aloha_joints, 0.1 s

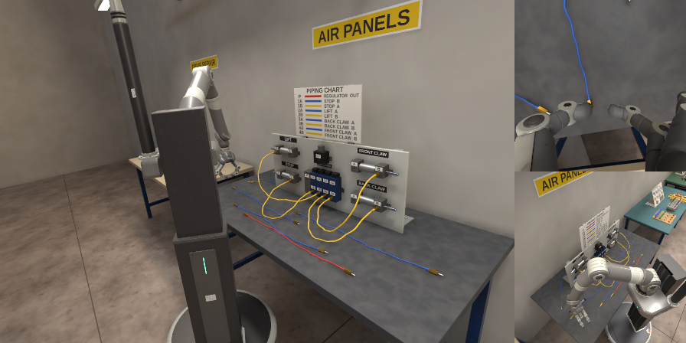R joints 12 54 -3 106 -3 24 -128, 549 -132 111, -2 -2 -100, -27 96 -2, 24, tips 0 -25 158, 30 125 157, 0 23 160, -30 124 158. Torso joints 985. Base. Camera -1201 -196 701, 95 -7 -31, -10 -99 -10
[0.203, 0.947, -0.053, 1.848, -0.061, 0.415, -2.230, 0.16, 0.000, -0.025, 0.158, 0.030, 0.125, 0.157, 0.000, 0.023, 0.160, -0.030, 0.124, 0.158, 0.985, 0.000, 0.000, 0.000]

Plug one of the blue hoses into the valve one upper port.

[0.268, 1.048, -0.001, 1.689, -0.136, 0.470, -2.348, 0.16, 0.000, -0.025, 0.158, 0.030, 0.126, 0.156, 0.000, 0.023, 0.160, -0.030, 0.125, 0.157, 0.985, 0.000, 0.000, 0.000]
